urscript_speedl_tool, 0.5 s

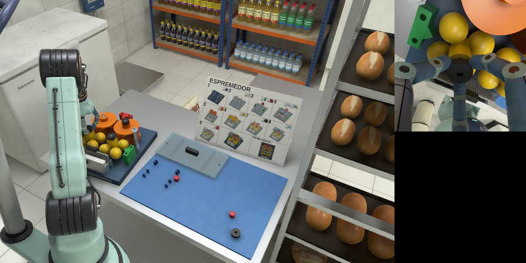R -454 874 1018, 0 100 0, 93 0 -37, 28, tips 0 -22 146, 19 11 146, -20 10 147. Base. Camera 1022, 0 66 75, 100 -1 0

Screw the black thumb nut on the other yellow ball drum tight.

speedl(in_tool([0.000, -0.001, 0.000, 0.00, -0.01, 1.07]), a=5)
rq_move(187)
set_thumb([0.000, -0.023, 0.004])
set_index([0.021, 0.006, 0.005])
set_middle([-0.024, 0.011, 0.007])
set_base([0.000, 0.000, 0.000])
